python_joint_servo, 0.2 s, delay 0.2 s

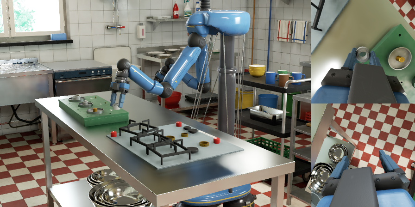R joints 26 -14 140 0 -91 0, 396 -368 35, 51 -25 -82, -43 -90 0, 94. L joints 39 35 94 -10 -110 21, 511 604 112, 15 32 -94, 91 -42 0, 43. Torso joints 610. Base. Camera 64 2862 650, 10 -97 -23, -99 -10 -1
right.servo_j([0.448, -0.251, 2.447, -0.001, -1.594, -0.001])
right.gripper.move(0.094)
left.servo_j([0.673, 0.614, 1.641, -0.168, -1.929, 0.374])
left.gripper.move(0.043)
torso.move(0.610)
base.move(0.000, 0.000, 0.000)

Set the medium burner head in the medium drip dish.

right.servo_j([0.450, -0.252, 2.447, 0.000, -1.594, -0.001])
left.servo_j([0.513, 0.741, 1.399, -0.214, -1.847, 0.546])
left.gripper.move(0.033)
